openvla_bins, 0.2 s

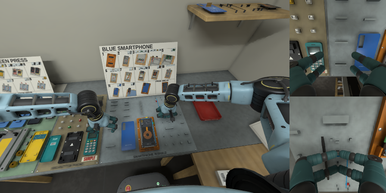R 129 117 674, 0 60 80, -99 9 -7, 2, tips 19 -8 110, 19 10 110, -19 7 108, -19 -6 108. L -198 163 548, 0 64 77, 99 -9 7, 60, tips 19 38 120, 19 -38 120, -19 -38 120, -19 38 120. Base. Head -8 50. Camera 600, 0 -64 -77

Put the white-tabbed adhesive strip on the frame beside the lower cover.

118 135 109 128 128 128 0 128 128 128 128 128 128 128 128 128 128 128 128 128 128 128 128 128 128 137 128 128 128 128 128 128 128 128 128 128 128 128 128 128 128 128 128
